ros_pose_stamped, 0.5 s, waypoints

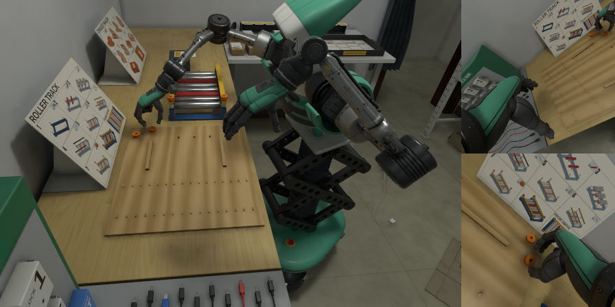R 642 -132 56, 0 1 -100, 100 -2 0, 38, tips 15 20 124, 23 73 125, 6 74 125, -10 40 66, -21 39 59. L 419 344 302, 0 0 -100, -99 17 0, 96, tips 15 12 123, 21 -106 124, 4 -106 125, -13 -107 122, -28 -104 102. Base. Camera 654 915 710, -24 -75 -62, -96 28 4
right_pose: {position: {x: 0.6423, y: -0.1324, z: 0.0562}, orientation: {x: -0.716, y: -0.698, z: -0.005, w: 0.004}}
right_gripper: {position: 0.0383}
right_thumb: {thumb_x: 0.0155, thumb_y: 0.0200, thumb_z: 0.1244}
right_index: {index_x: 0.0234, index_y: 0.0731, index_z: 0.1252}
right_middle: {middle_x: 0.0064, middle_y: 0.0736, middle_z: 0.1252}
right_ring: {ring_x: -0.0099, ring_y: 0.0401, ring_z: 0.0662}
right_little: {little_x: -0.0211, little_y: 0.0391, little_z: 0.0592}
left_pose: {position: {x: 0.4186, y: 0.3443, z: 0.3018}, orientation: {x: -0.646, y: 0.763, z: 0.002, w: 0.001}}
left_gripper: {position: 0.0960}
left_thumb: {thumb_x: 0.0151, thumb_y: 0.0120, thumb_z: 0.1231}
left_index: {index_x: 0.0211, index_y: -0.1057, index_z: 0.1242}
left_middle: {middle_x: 0.0040, middle_y: -0.1062, middle_z: 0.1253}
left_ring: {ring_x: -0.0125, ring_y: -0.1069, ring_z: 0.1215}
left_little: {little_x: -0.0281, little_y: -0.1044, little_z: 0.1022}
base: {forward: 0.0000, left: 0.0000, turn_left: 0.000}

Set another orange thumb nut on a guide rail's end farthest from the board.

right_pose: {position: {x: 0.6415, y: -0.1316, z: 0.0269}, orientation: {x: -0.716, y: -0.698, z: -0.005, w: 0.004}}
right_thumb: {thumb_x: 0.0153, thumb_y: 0.0202, thumb_z: 0.1244}
right_index: {index_x: 0.0235, index_y: 0.0737, index_z: 0.1252}
right_middle: {middle_x: 0.0064, middle_y: 0.0734, middle_z: 0.1254}
right_ring: {ring_x: -0.0099, ring_y: 0.0400, ring_z: 0.0658}
right_little: {little_x: -0.0209, little_y: 0.0390, little_z: 0.0592}
left_pose: {position: {x: 0.4188, y: 0.3442, z: 0.3018}, orientation: {x: -0.646, y: 0.763, z: 0.002, w: 0.001}}
base: {forward: 0.0000, left: 0.0001, turn_left: 0.000}
